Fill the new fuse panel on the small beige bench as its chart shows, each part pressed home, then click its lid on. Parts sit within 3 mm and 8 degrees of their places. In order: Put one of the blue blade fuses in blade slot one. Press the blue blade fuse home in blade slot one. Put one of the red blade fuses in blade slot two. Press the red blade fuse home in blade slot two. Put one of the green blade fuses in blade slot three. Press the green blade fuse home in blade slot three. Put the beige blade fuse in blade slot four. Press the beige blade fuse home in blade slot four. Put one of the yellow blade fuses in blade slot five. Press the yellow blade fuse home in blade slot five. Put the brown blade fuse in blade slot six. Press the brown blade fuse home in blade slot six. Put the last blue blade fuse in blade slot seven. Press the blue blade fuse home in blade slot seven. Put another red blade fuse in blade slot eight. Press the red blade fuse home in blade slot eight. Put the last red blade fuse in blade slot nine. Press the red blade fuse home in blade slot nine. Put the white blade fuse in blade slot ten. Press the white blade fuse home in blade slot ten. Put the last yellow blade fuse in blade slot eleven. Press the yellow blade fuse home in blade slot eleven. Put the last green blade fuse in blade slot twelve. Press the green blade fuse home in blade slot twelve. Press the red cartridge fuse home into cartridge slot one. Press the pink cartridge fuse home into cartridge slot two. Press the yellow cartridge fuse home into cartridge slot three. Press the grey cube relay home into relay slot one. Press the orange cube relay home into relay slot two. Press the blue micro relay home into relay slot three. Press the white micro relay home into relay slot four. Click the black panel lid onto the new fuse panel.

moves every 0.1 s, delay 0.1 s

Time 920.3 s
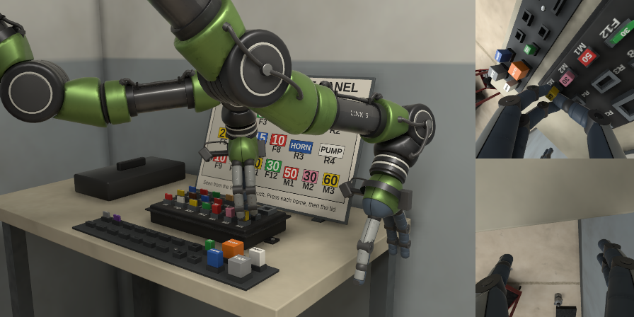C513 R560594457500600500565500576126t500425646i512574647m488574647e502510427 L504580483505594465509534594000t500505642i512487647m488504641e414520472

hold
Lt500475485i500540472
Lt500470477i500535480
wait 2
Lt500472480
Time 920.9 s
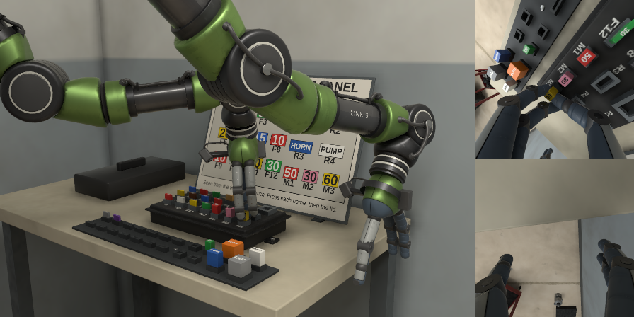C513 R560594457500600500565500576126t500425646i512574647m488574647e502510427 L504580483505594465509534594000t500503640i512485647m488504641e414520472

L497505497
L497504497
L498502498
L498499498
L498497498
L498496498
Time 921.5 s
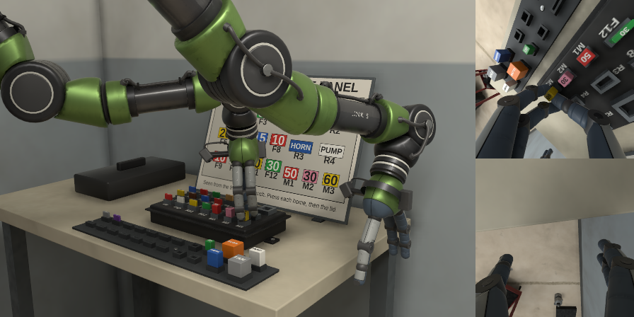C513 R561594457500600500565500576126t500425646i512574647m488574647e502510427 L504580483505594465509534593000t500503640i512485647m488505640e414520472

L498496498
hold
hold
hold
Lt500484491i500520492m500508495
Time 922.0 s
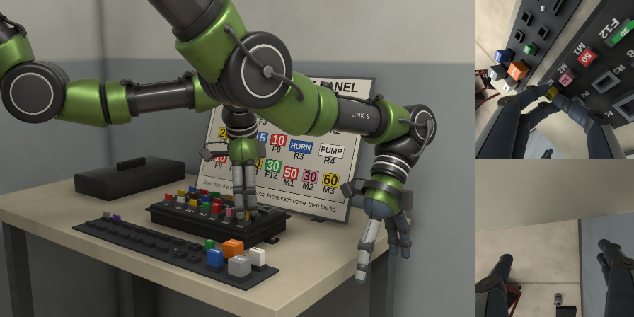C513 R561594457500600500565500576126t500425646i512574647m488574647e502510427 L504580483505594465509534594000t500504641i512486647m488505640e414521472

Lt500499500i500501500m500501500
Lt500501500i500499500m500499500
Lt500502500i500497500m500498500
Lt500503499i500497499m500497499
Lt500506501i500495499m500488502
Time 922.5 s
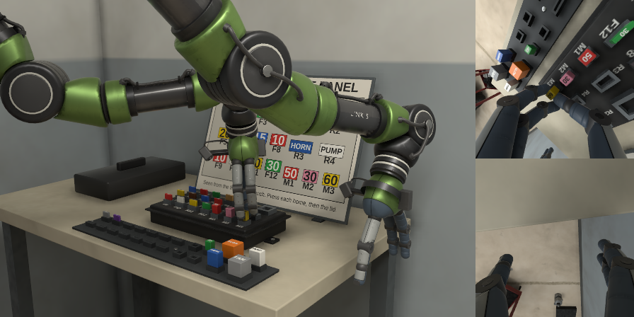C513 R561594457500600500565500576126t500425646i512574647m488574647e502510427 L504579482505594465509534593000t500507642i512484648m488503641e414521472

Lt500508502i500496499m500484504
Lt500509503i500500499m500483505
Lt500507503m500488504
Lt500505502i500502500
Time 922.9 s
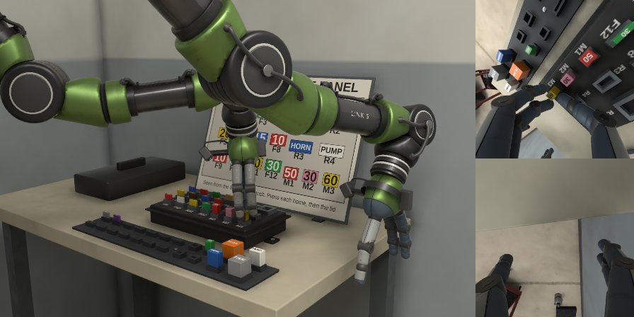C513 R561594457500600500565500576126t500425646i512574647m488574647e502510427 L504579482505594465509534593012t500514643i512480647m488490644e414521472

R499499497 L499492500m500496501
R501499493 L499479500
R504499486 L499471496501502499500
R508499478 L498473488504507499500
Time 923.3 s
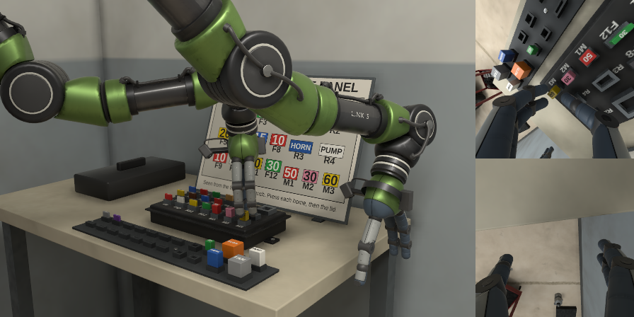C513 R561594456500600500565500576126t500425646i512574647m488574647e502510426 L504576482505594465509534593019t500518645i512482647m488483646e414521472

R511499469 L496481474506511499500t500507500i500494500m500493500
R514498461 L495490459508515499500
R516498456 L494495448509517499500
R518498452 L493498441510518499500
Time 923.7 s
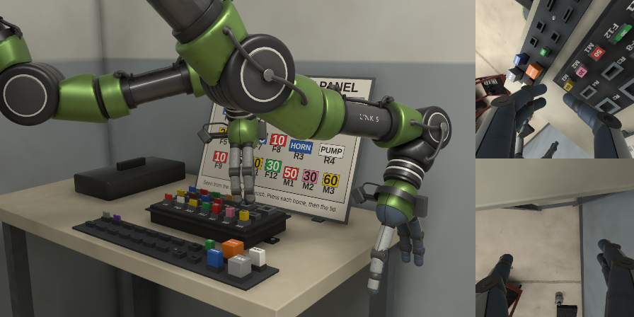C513 R566594445500600500565500576126t500425646i512574647m488574647e503512420 L503570473502596471522528594030t500524645i512477647m488477646e412522466

R518499451 L493499439511519498500
R518498452 L493501439511519498500
R516498456 L493506443510519498500
R515498460 L493515451510518499500
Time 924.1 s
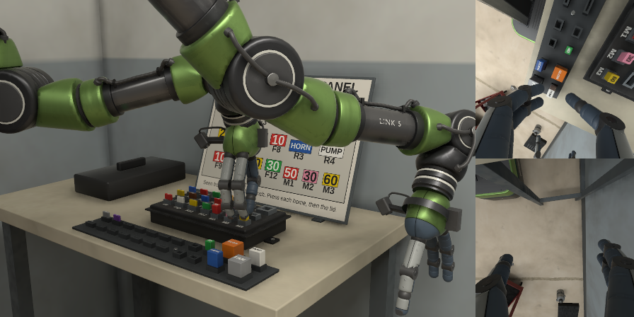C513 R572594429500600500565500576126t500425646i512574647m488574647e506512413 L502570453499599484542515589033t500525645i512476647m488476646e410523457

R512499467 L495522464509517499500
R508499476 L496525478509516499500
R505499485 L497522490506512499500
L498516497504507499500
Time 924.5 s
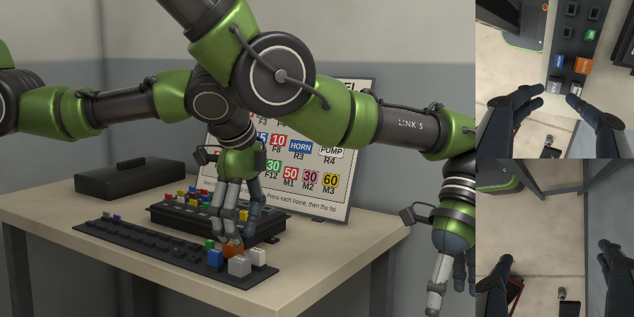C513 R576594420500600500565500576126t500425646i512574647m488574647e509510410 L501576442497600494557506582033t500525645i512476647m488476646e408523453

L498510499
L499504500
hold
hold
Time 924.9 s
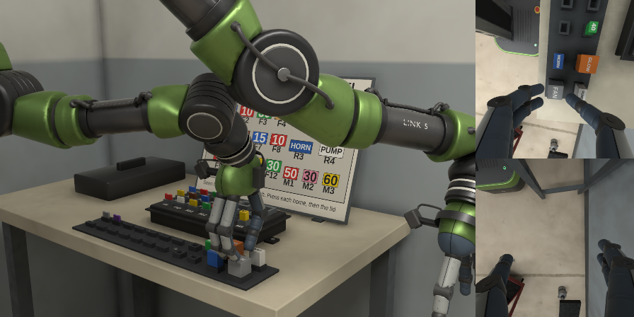C513 R577594418500600500565500576126t500425646i512574647m488574647e509510410 L500581442497600498562503578033t500525645i512476647m488476646e407524452

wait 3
R498498500
R497497500
L498499500
hold
hold
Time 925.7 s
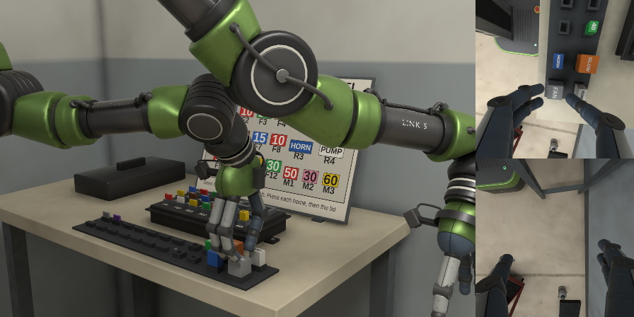C513 R577594418500600500565500576126t500425646i512574647m488574647e509511410 L500580442498600498562503578033t500525645i512476647m488476646e407524452

R498498500 L498502501
L498505501
L498509501
L499511500
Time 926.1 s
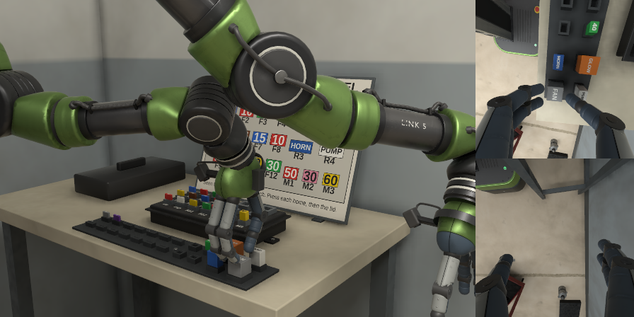C513 R577594418500600500565500576126t500425646i512574647m488574647e509511410 L500582442497600498562503578033t500525645i512476647m488476646e407524452

L499510500
hold
L499503500
hold
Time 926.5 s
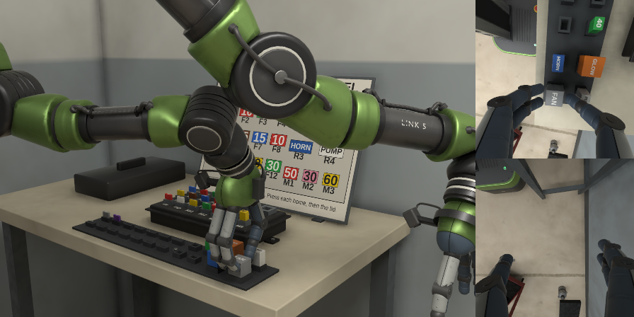C513 R577594418500600500565500576126t500425646i512574647m488574647e509511409 L500585442497600498562503578033t500525645i512476647m488476646e407524452

hold
Lt500497500i500504500m500503500
Lt500496500i500505500m500504500
Li500505500
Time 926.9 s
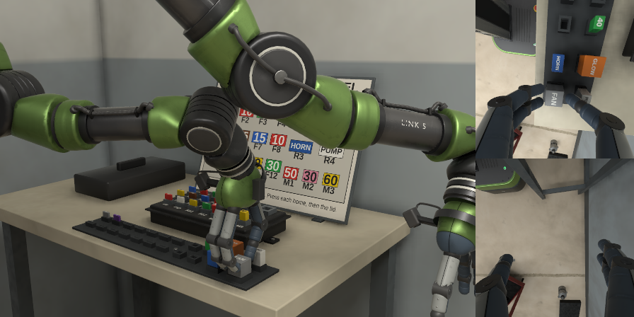C513 R577594418500600500565500576126t500425646i512574647m488574647e509511410 L500585442498600498562503578029t500523645i512478647m488477646e407524452

Lt500496500i500505500m500504500
Lt500496501i500501500m500504501
Lt500501500m500499500
Lt500490496i500510497m500508497
Lt500478490i500519493m500517493
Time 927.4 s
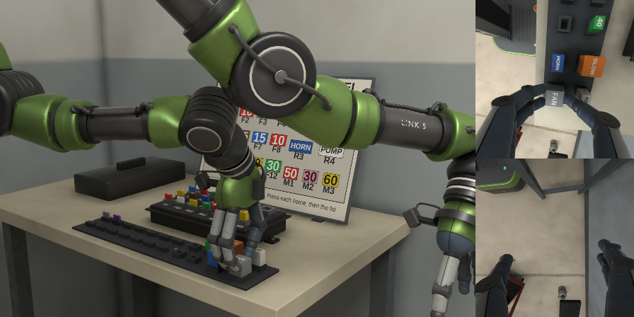C513 R577594418500600500565500576126t500425646i512574647m488574647e509511410 L500585442498600498562503578024t500521645i512480647m488480647e407524452

Lt500470484i500525489m500524490
Lt500472485
Lt500473486i500525489
Li500526489m500524490
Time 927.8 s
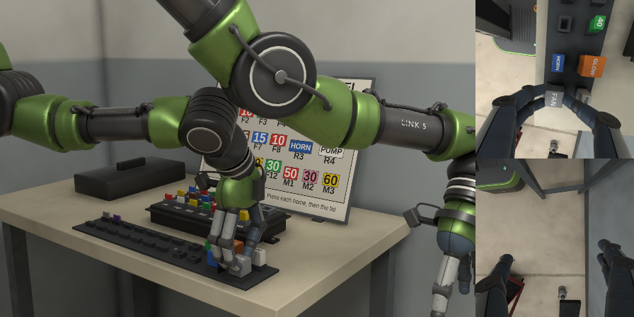C513 R577593418500600500565500576126t500425646i512574647m488574647e509511410 L500585442497600498562503578021t500518644i512481647m488480646e407524452

Lt500474487
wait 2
L498490500
L498479500
L499464503
L499455508
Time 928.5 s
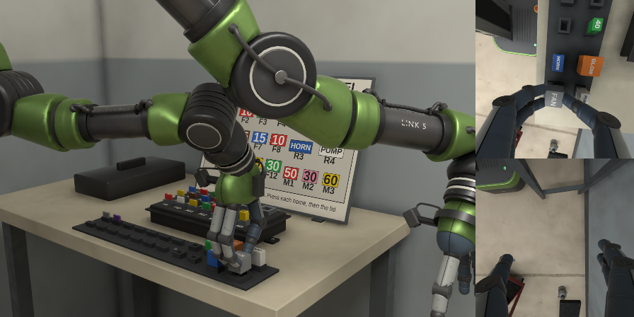C513 R577594418500600500565500576126t500425646i512574647m488574647e509511410 L500581442498600498562503578021t500518644i512481647m488480646e407524452

L500458521
L500468535
L501482549
L502491559
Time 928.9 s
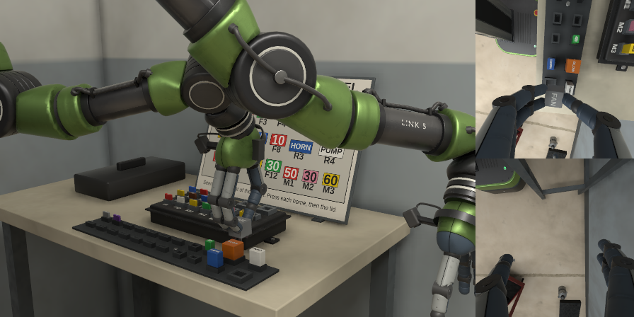C513 R577594418500600500565500576126t500425646i512574647m488574647e509511410 L501569450498600498562503578021t500518644i512481647m488480646e407524456

L502497564499500501500
L502499565
L502499565
L502499565
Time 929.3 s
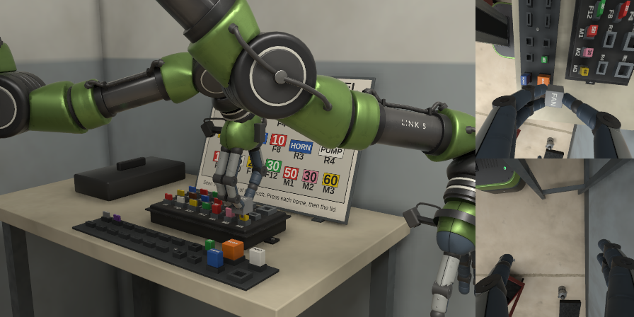C513 R577594418500600500565500576126t500425646i512574647m488574647e509511409 L502568471497600496562505578021t500518644i512481647m488480646e407525463

L503499565
L503499565500500500500
L502499562
L502501557
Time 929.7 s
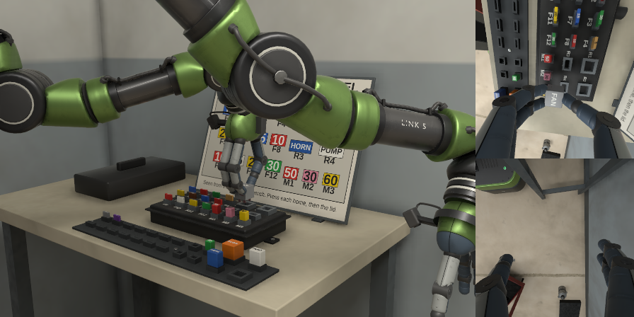C513 R577594418500600500565500576126t500425646i512574647m488574647e509511409 L503568492496600496562505578021t500518644i512481647m488480646e409523471

L500508542500500500500
L500515527
L499515513
L499512504
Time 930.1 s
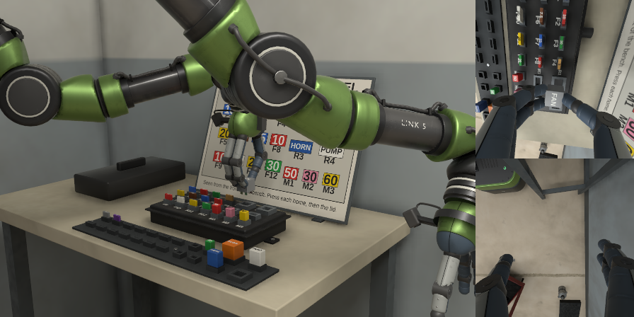C513 R577594418500600500565500576126t500425646i512574647m488574647e509511409 L503571506496600496562506578021t500518644i512481647m488480646e411522475

L498506501
hold
hold
hold
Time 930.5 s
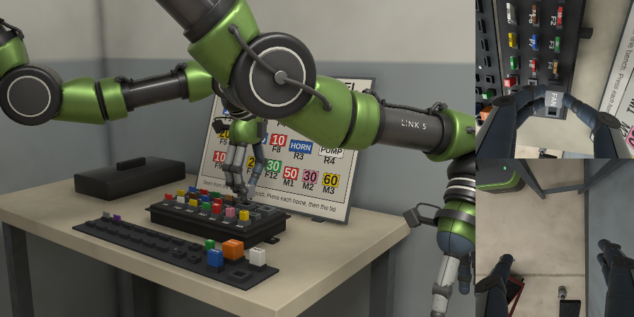C513 R577594418500600500565500576126t500425646i512574647m488574647e509511409 L503573507496600496562506578021t500518644i512481647m488480646e410522475

Lt500475488i500526488
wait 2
L498500499
L498502500499500499500
L498503500
L498504500
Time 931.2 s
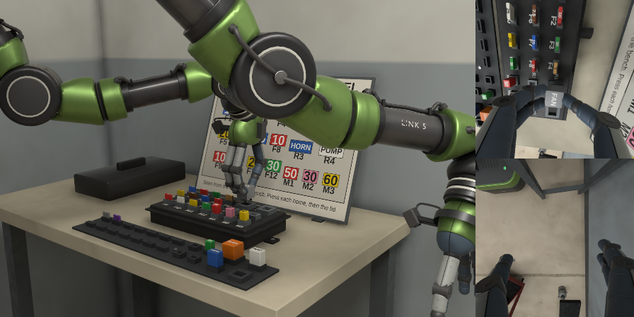C513 R577594418500600500565500576126t500425646i512574647m488574647e509511409 L503574507496600496562506578021t500518644i512481646m488480646e410522475

L498504500
L498504500
L498504500
L498506500
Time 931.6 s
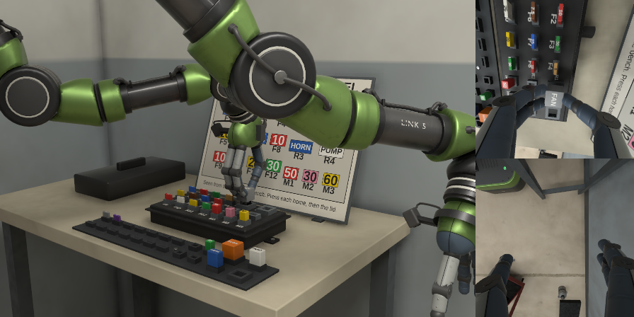C513 R577593418500600500565500576126t500425646i512574647m488574647e509511409 L503575507497600495562506578021t500518644i512481646m488480646e410523475

L498507499
L498507499
L498508499
L498509499
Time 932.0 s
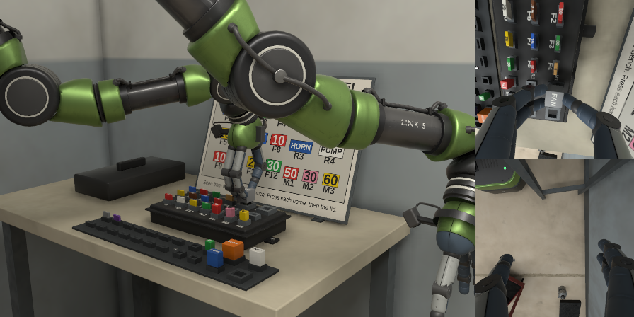C513 R577593418500600500565500576126t500425646i512574647m488574647e509511409 L503575507497600495562505578020t500518644i512481646m488481646e410522475

L497510499
L497511499
L497511499
L497512499t500473487i500525490m500523491
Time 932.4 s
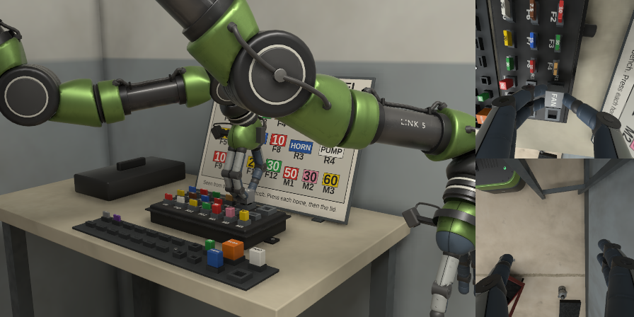C513 R577593418500600500565500576126t500425646i512574647m488574647e509510410 L503576507497600495562505578020t500518643i512481646m488481646e410522475

L497512499
L496513499
L496514499
L497512499
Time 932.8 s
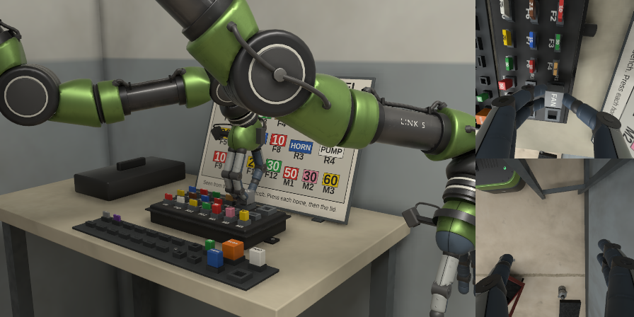C513 R577593418500600500565500576126t500425646i512574647m488574647e509510410 L503577506497600496562505578020t500518643i512481646m488481646e410522475

L496512499
hold
hold
hold
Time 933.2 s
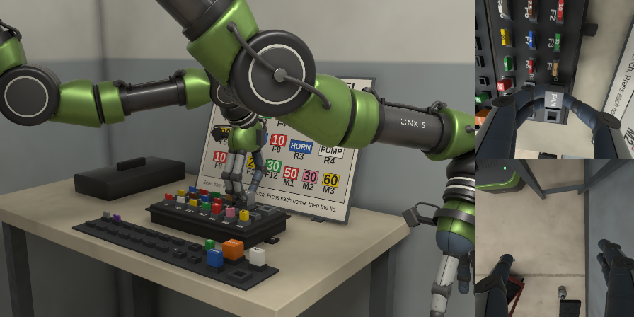C513 R577593418500600500565500576126t500425646i512574647m488574647e509510410 L503577507497600495562505578020t500518643i512481646m488480646e410522475

L497508499
L497503500
L497500500
L498498500
L498497500
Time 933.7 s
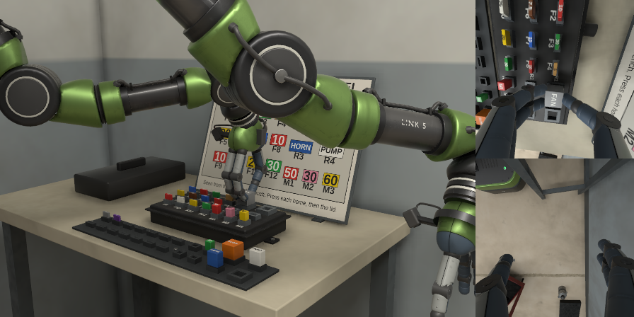C513 R577594418500600500565500576126t500425646i512574647m488574647e509511410 L503577507497600495562506578021t500518643i512481646m488480646e410523475

L498496500
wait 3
Lt500486494i500513496m500512496
Lt500499500i500501500m500501500
Lt500501500i500499500m500499500
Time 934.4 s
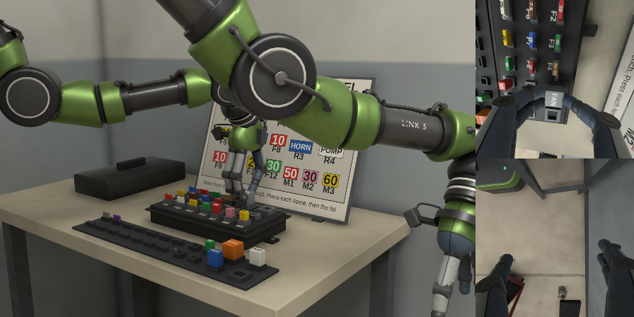C513 R577594418500600500565500576126t500425646i512574647m488574647e508511409 L503577507497600495562506578021t500519644i512480647m488480646e410523475

Lt500502500i500497500m500497500
Lt500503499i500497499m500497499
hold
hold
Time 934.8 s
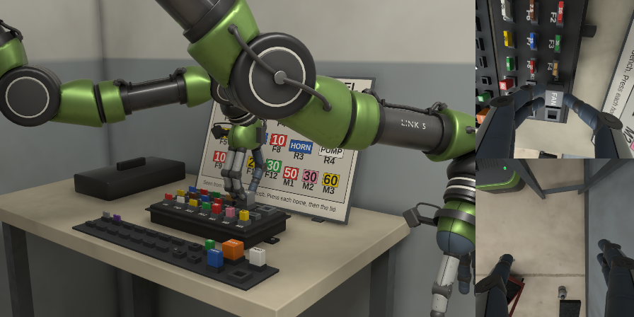C513 R577593418500600500565500576126t500425646i512574647m488574647e509511409 L503576507497600495562506578027t500521644i512478647m488478646e410523475

Lt500502501i500498500m500498500
L498495500t500502502m500498501
L498486500t500503502
L497480495i500499500
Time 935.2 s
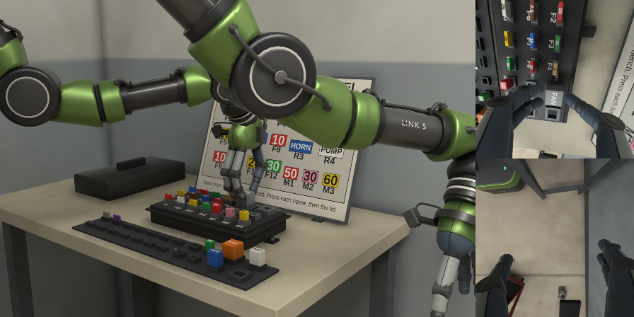C513 R577594418500600500565500576126t500425646i512574647m488574647e509511409 L503575507497600495562506578032t500524645i512476646m488475646e410523475

L496479486
L495484470t500499500i500500501m500501500
L493491454t500499500i500501500
L491496441501500500500i500501500
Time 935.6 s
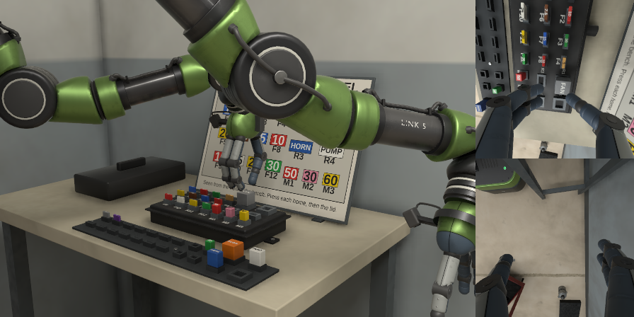C513 R577594418500600500565500576126t500425646i512574647m488574647e509511409 L503569501497600495562506578034t500525645i512475647m488475647e409523474

L489499435
L489499432501500499500
L489500432
L490504436
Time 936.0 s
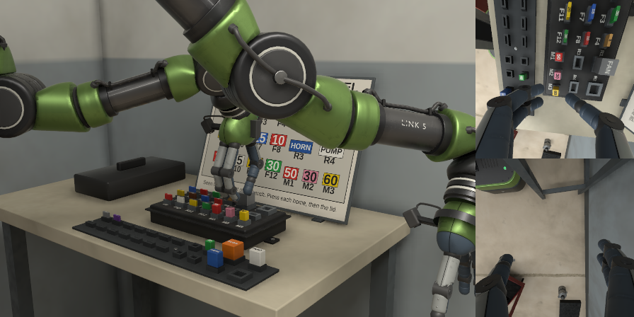C513 R577594418500600500565500576126t500425646i512574647m488574647e509511409 L500569477498600497562504578032t500525645i512476646m488475647e404526464

L491512442500500500500
L492521455
L495528471501500500500
L497528486
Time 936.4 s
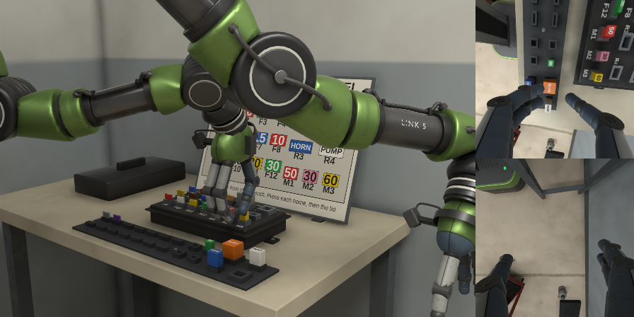C513 R577594418500600500565500576126t500425646i512574647m488574647e509511410 L498573461498600497562504578032t500525645i512476646m488475647e403527460

L498521495
L498512499
L498505500
hold
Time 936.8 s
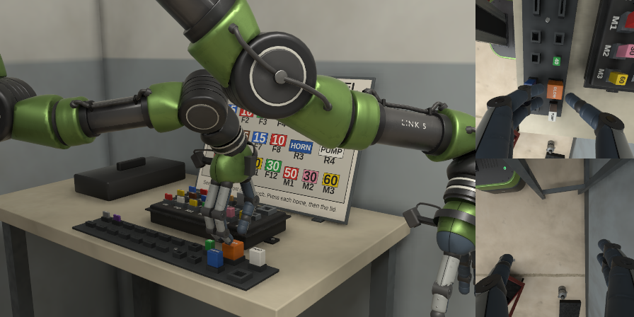C513 R577594418500600500565500576126t500425646i512574647m488574647e509511410 L497580459498600498562503578032t500525645i512476646m488475647e402527459

hold
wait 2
L499503500
L499507500
L499510500
